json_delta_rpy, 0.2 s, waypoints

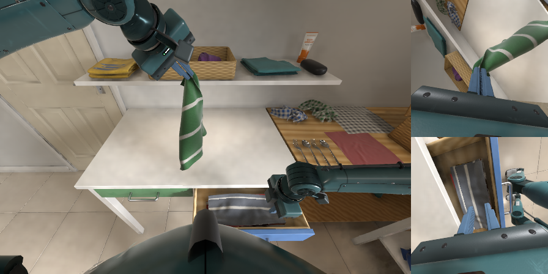R 317 -225 895, 11 0 -99, -99 -1 -11, 24. L 493 48 1271, 62 -35 -70, -29 74 -61, 3. Base. Head 0 43. Camera 112 0 1403, 73 0 -68, 0 -100 0

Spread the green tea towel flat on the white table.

{"right": {"position": {"x": 0.3, "y": -0.4, "z": -0.6}}, "left": {"position": {"x": 0.4, "y": -0.4, "z": -0.7}, "rotation": {"roll": -0.1, "pitch": 0.0, "yaw": 0.0}, "grip": 0.00}, "base": {"forward": -5.7, "left": -54.8, "turn_left": -0.1}, "head": {"pan": 0.1, "tilt": -0.2}}
